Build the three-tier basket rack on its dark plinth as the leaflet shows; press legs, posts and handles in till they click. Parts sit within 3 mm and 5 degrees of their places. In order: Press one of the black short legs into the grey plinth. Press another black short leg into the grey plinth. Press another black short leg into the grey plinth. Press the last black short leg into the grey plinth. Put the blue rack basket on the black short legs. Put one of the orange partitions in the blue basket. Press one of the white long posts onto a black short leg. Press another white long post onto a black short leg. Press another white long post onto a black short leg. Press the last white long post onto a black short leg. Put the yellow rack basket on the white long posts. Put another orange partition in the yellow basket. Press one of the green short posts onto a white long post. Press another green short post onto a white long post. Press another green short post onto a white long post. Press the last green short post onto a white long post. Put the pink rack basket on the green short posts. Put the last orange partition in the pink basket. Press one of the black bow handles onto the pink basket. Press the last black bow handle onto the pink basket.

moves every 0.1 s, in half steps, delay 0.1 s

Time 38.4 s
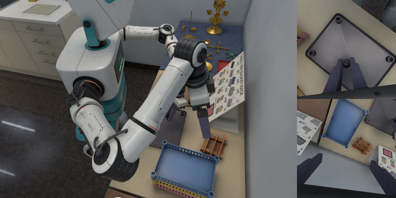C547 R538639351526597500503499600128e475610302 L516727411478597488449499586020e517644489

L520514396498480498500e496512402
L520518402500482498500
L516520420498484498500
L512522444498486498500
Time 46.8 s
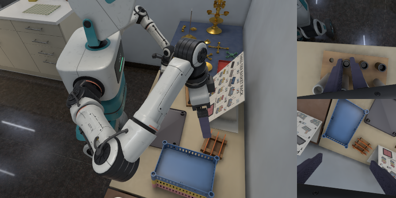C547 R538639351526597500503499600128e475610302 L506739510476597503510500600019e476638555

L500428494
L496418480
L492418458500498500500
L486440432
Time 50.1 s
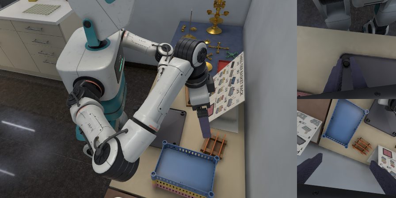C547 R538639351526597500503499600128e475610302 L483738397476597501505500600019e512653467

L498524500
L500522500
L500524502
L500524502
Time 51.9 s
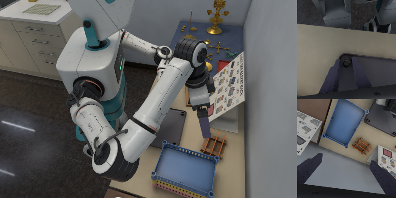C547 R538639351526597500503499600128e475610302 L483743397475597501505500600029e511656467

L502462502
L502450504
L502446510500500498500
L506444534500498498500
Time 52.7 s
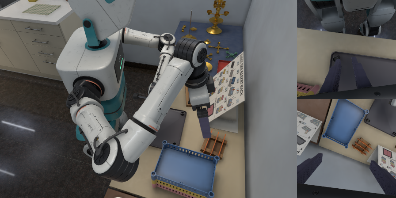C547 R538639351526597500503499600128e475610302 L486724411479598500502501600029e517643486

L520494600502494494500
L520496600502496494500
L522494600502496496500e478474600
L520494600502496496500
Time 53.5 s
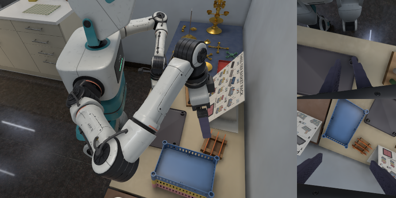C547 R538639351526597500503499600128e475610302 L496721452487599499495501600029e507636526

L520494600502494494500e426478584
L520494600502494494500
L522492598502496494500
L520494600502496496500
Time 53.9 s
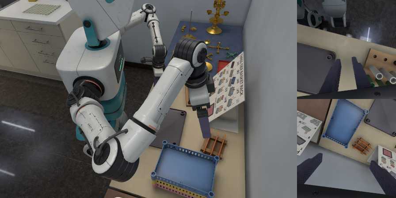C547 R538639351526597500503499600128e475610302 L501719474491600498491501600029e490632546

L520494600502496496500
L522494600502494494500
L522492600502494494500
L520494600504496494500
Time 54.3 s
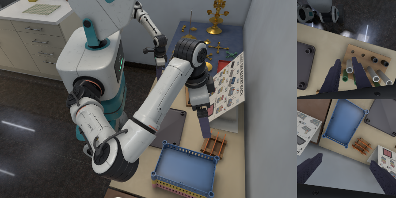C547 R538639351526597500503499600128e475610302 L506718496495600498488501599029e469632558

L518498594504496494500
L516506576502496496500
L512512556502496496500
L508508530502498498500
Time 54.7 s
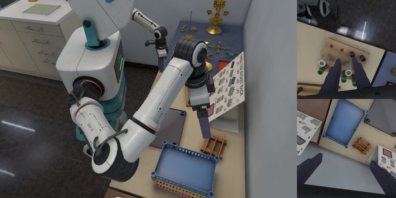C547 R538639351526597500503499600128e475610302 L510718516499600499484501599029e454632563

L502502508
hold
hold
L502528500
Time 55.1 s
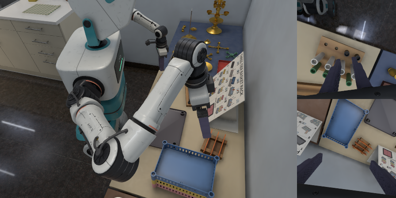C547 R538639351526597500503499600128e475610302 L511719520500600500483500599029e452632563

L502554500500502500500
L502568502
L502572500
L500570500
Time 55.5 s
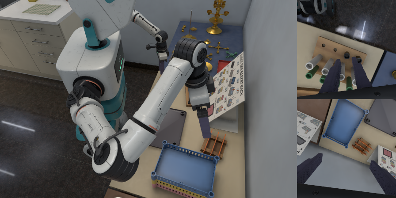C547 R538639351526597500503499600128e475610302 L511728520500600500484500599029e456634562

L498564500e532508492
L500550500
L502534500
L498518500
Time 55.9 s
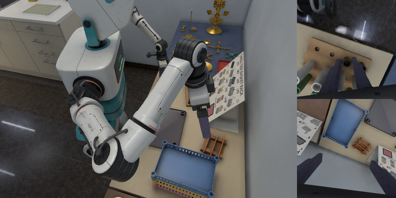C547 R538639351526597500503499600128e475610302 L511742520500600500484500599029e462635561

hold
hold
L500500500500500500471
hold
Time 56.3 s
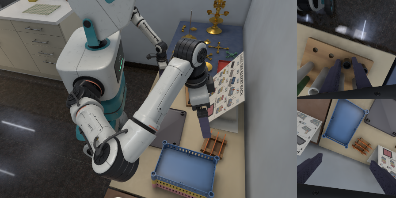C547 R538639351526597500503499600128e475610302 L511745520500600500484500599029e463636561

hold
hold
hold
hold
L500480500
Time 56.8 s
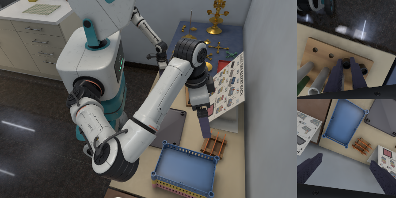C547 R538639351526597500503499600128e475610302 L511745520500600500484500599019e463636561

L500456500
L500440500
L500430498
L502416494500498500500
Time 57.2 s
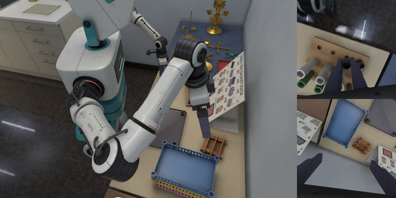C547 R538639351526597500503499600128e475610302 L511735520500600500484500599019e459634562

L506406486
L514418460
L524442434500498502500
Re500500500 L534478414e592484474
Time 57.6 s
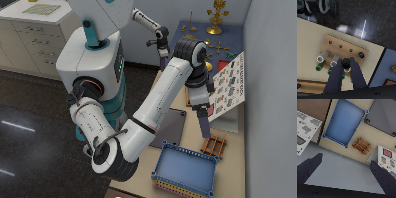C547 R538639351526597500503499600128e475610302 L514715512500600500483500599019e460632561

L538508404
L538520404500498500500
L536524404
L536526404498498498500
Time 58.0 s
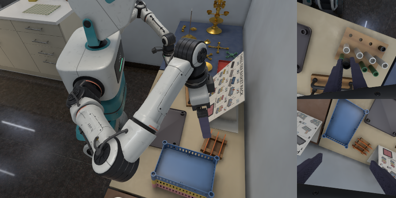C547 R538639351526597500503499600128e475610302 L521717493499600501482499598019e478630554

L536526404498498498500e586508434
L536524404e580508426
L538524404498498500500e572516422
L538524404e564518420
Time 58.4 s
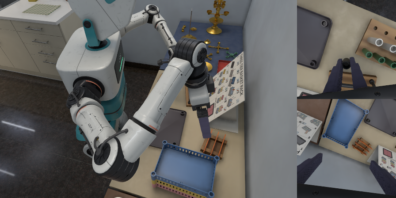C547 R538639351526597500503499600128e475610302 L529723472500600501481499598019e497632539

L536526404498498498500
L536526406
L534526412
L528528428
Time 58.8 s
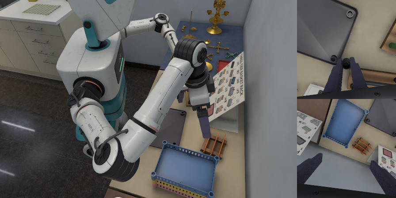C547 R538639351526597500503499600128e476610302 L536729451499600500479500598019e510637520

L520528450500498498500
L510518476
hold
L500500500
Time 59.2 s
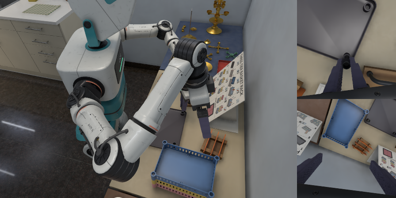C547 R538639351526597500503499600128e476610302 L540734441500600500478500598019e514642508

hold
L500502500
L500518502
L502534504e500514492
L502534502e500510492
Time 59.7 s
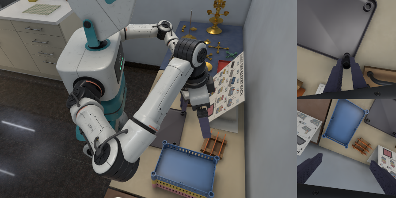C547 R538639351526597500503499600128e475610302 L539736442500600500478500598019e514643507

L502526500498502500500
L500524500
L500524502
L498526500
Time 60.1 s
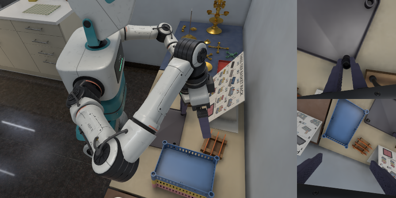C547 R538639350526597500503499600128e475610302 L540742442500600500479500598019e514645506

L498524500
L498524502
hold
hold
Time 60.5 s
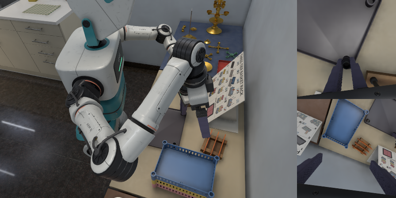C547 R537639351526597500503499600128e475610302 L540743442500600500479500598019e514647506

hold
L498512500
L500504500500500500510
L500502500
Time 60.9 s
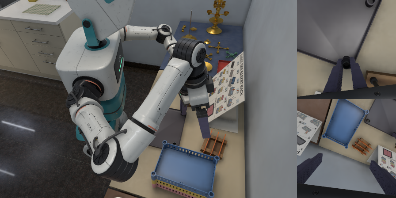C547 R538639351526597500503499600128e475610302 L540743442500600500479500598019e514647506

hold
L500500500
L500496500
L500480500
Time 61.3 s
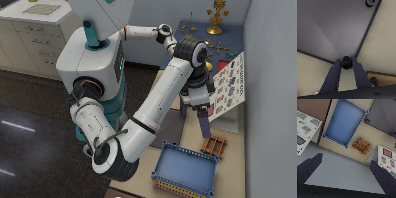C547 R538639351526597500503499600128e475610302 L540743442500600500479500598029e514647506

L500460500
L500452502
L498450510
L490452538e490466542
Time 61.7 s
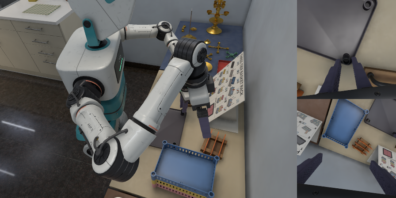C547 R538639351526597500503499600128e475610302 L540734443500600500479500598029e514642509

L480456566e480462562
L474468584500502502500
L472480592
L470486594
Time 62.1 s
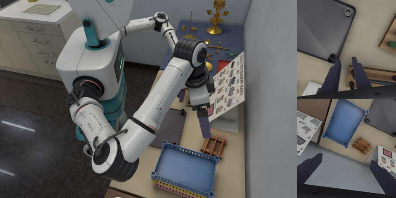C547 R538639351526597500503499600128e475610302 L536727457500600499480501598029e509636521

L470486594
L472486596502502500500
L472488596e434482570
L472488596500502502500e428484564
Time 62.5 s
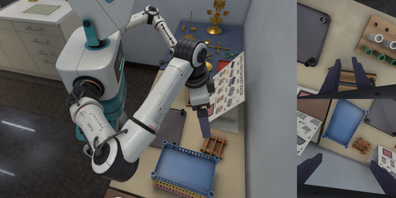C547 R538639351526597500503499600128e475610302 L530724478501600500481500598029e497634539

L472486596500502502500e422492560
L470486596e418494554
L470488596502502500500e414498550
L472488596e414500542
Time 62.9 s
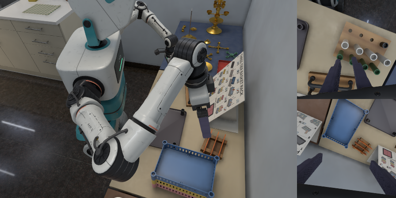C547 R538639351526597500503499600128e475610302 L523720502500600499482501598029e474631556

L472488594e414502532
L472488594e416502528
L472492590500502500500
L478500574
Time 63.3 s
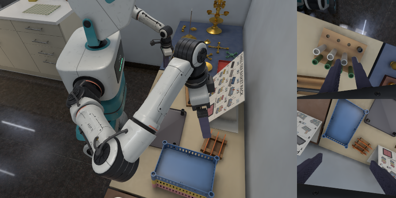C547 R538639351526597500503499600128e475610302 L518718521500600499483501599029e460631562

L484506554
L492506528
L498504508502500502500
hold
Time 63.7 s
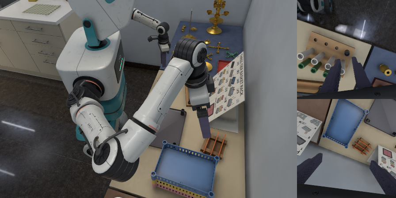C547 R538639351526597500503499600128e475610302 L515719530500600499484501599029e449632564

hold
L500526500502500500500
L500554500
L500568500
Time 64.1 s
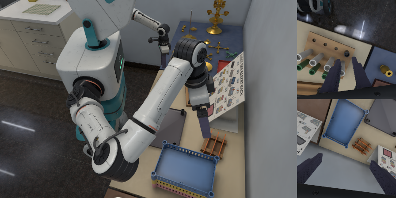C547 R538639351526597500503499600128e475610302 L515725530500600500484500599029e452633563

L502570500500500498500
L500570500
L500564500
L500550500
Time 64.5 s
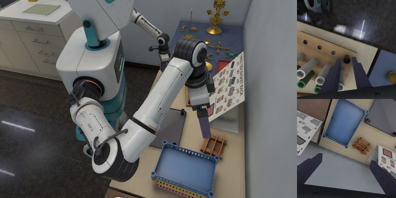C547 R538639351526597500503499600128e475610302 L515738530500600500484500599029e457634562

L500534500
L500516500
L500504500
hold
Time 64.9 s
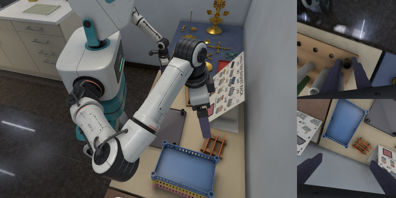C547 R538639351526597500503499600128e475610302 L515744530500600500484500599029e460636561

L500500500500500500471
Le504494500
hold
hold
hold
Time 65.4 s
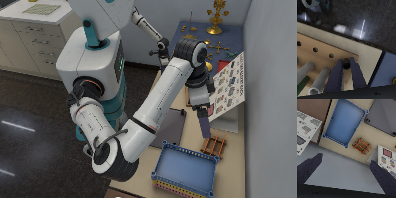C547 R538639351526597500503499600128e475610302 L515744530500600500484500599019e460635561

hold
L500480500
L498460496
L486456478
L472466458
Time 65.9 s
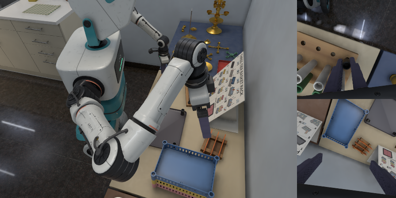C547 R538639351526597500503499600128e475610302 L514739529501600500484500599019e458635562

L458478436500498500500
L448486418
L442492410
L444494406498498502500
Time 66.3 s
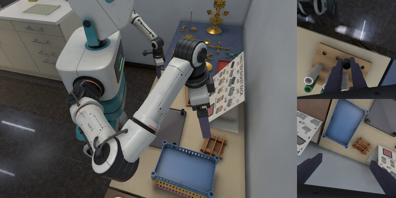C547 R538639351526597500503499600128e475610302 L504734514501600501483499599019e456634562

L452494404e556504486
L466494400500498500500
L482494396500496500500
L496496394
